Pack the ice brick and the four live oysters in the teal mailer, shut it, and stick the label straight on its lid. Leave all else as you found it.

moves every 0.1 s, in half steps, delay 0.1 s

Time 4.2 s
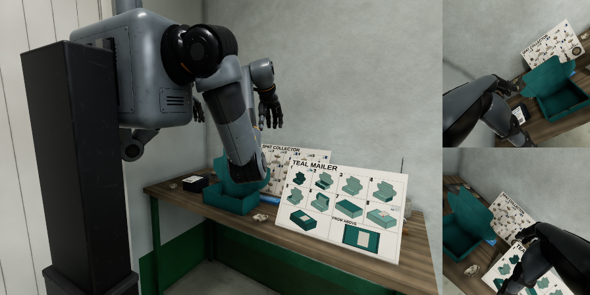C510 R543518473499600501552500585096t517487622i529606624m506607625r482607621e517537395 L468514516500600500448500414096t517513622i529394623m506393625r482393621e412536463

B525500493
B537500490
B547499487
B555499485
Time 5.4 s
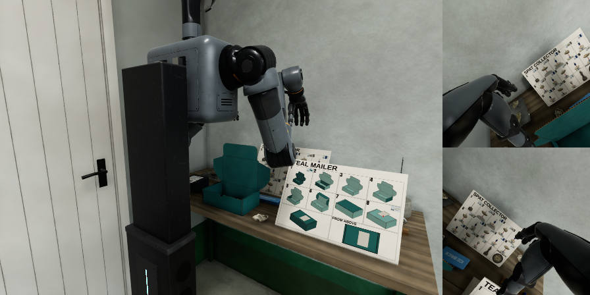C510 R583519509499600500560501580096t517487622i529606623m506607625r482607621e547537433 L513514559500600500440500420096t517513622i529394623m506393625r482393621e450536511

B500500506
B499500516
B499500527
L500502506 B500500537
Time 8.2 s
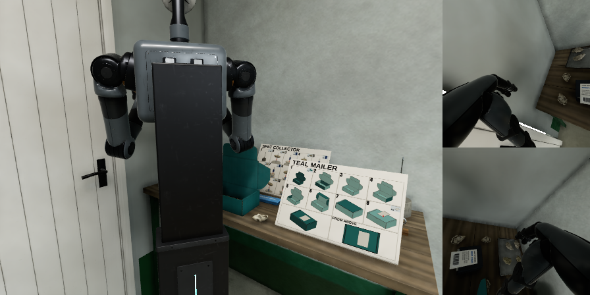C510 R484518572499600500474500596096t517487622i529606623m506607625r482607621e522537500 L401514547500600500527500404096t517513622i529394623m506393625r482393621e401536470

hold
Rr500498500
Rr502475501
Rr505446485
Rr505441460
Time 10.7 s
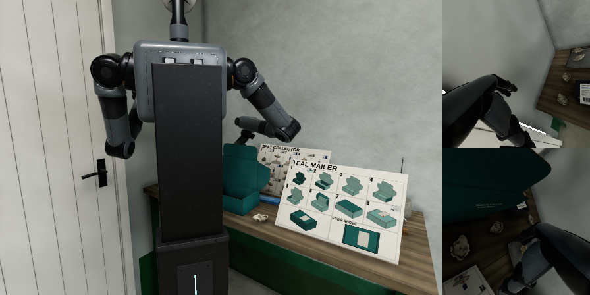C510 R531576581528592527404525515091t517492623i528597626m506602625r487540567e568521484 L401514547500600500526500404096t517513622i529394623m506393625r482393621e401536470

R567544462489462505500t500501500m500498500
R566542456489462505500t500504501i500502499m500496500
R564540451491460505500t500511502i500498500m500492500r500500497
R561540447491460507500t500500499i500502498m500499500r500500501
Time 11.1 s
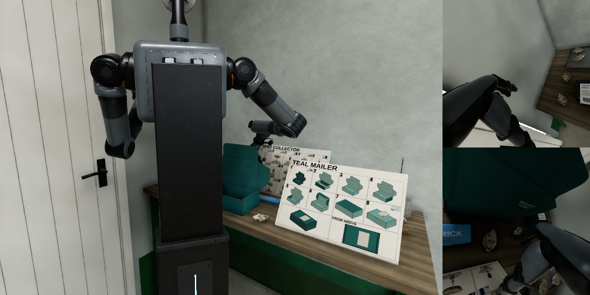C510 R546586572517595527404522484086t517495624i528596626m506599625r487540566e572517482 L401514547500600500526500404096t517513622i529394623m506393625r482393621e401536470

R560538441491460509500t500504500m500498500r500500499
R558536434493458511500t500494498i501508497m500503500r500500502
R557536426493458511500t500496499i501508497m500502500
R557534414495456511500r500500501
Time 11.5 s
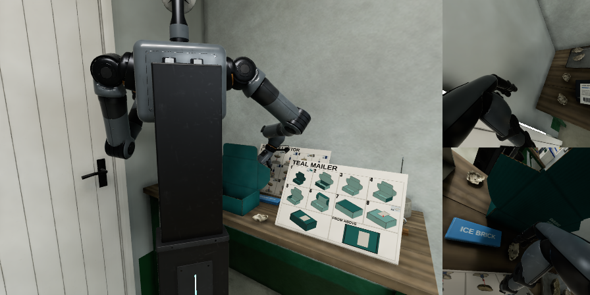C510 R559595559502597524412513454079t517500624i528594627m506596625r487540566e575513480 L401514547500600500526500404096t517513622i529394623m506393625r482393621e401536470

R552530404496454514500i501505498
R547524397496452516500
R538520402498456514500
R521512442499474508500
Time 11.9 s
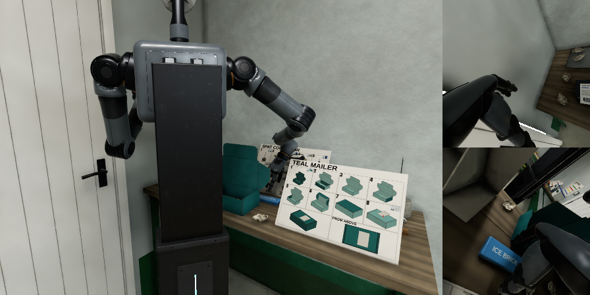C510 R570602538484597519433503426085t517496624i528596626m506598625r487540567e578510474 L401514547500600500526500404096t517513622i529394623m506393625r482393621e401536470

R506502483
R500500502
R498500504498500500500
hold
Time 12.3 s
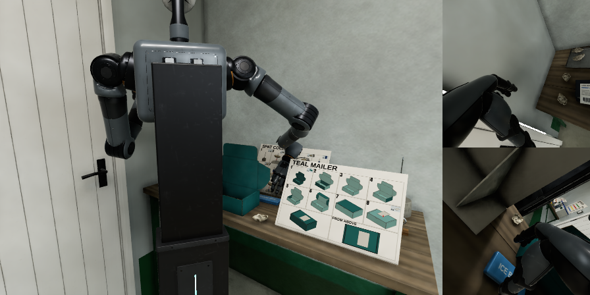C510 R572603530478596516442500419085t517496624i528596626m506598625r487540567e579509472 L401513547500600500526501404096t517513622i529394623m506393625r482393621e401536470

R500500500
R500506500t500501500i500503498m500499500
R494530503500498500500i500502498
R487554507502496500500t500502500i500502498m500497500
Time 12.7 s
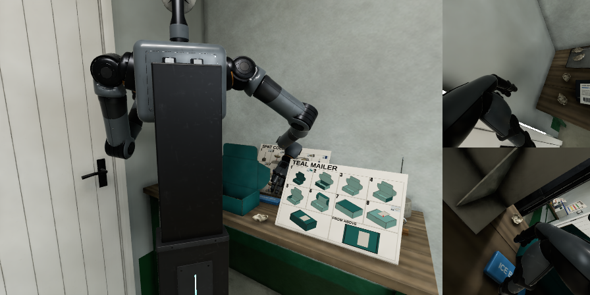C510 R572604530478596516442500419084t517496624i528596626m506598625r487540567e579510473 L401514547500600500526500404096t517513622i529394623m506393625r482393621e401536470

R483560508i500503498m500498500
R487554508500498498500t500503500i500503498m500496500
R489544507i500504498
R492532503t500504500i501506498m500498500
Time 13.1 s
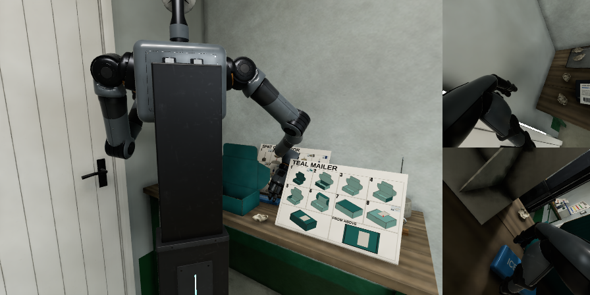C510 R569616532477596516444500417080t517498624i528594627m506595625r487540567e573516479 L401514547500600500526500404096t517513622i529394623m506393625r482393621e401536470

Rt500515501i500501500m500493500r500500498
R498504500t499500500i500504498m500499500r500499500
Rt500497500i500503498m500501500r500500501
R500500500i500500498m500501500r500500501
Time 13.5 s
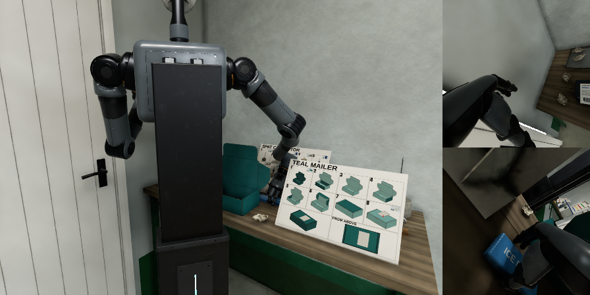C510 R568620532477596516444500417068t517507624i528595627m506590625r487540566e571518481 L401514547500600500526500404096t517513622i529394623m506393625r482393621e401536470

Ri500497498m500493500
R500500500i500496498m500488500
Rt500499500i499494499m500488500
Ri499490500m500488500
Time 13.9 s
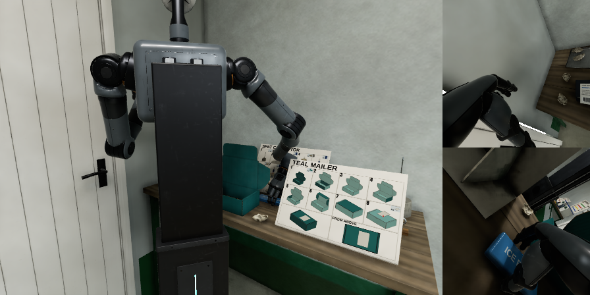C510 R568620532478596516444501417071t517500624i528591625m506585625r487540567e571518481 L401514547500600500526500404096t517513622i529394623m506393625r482393621e401536470

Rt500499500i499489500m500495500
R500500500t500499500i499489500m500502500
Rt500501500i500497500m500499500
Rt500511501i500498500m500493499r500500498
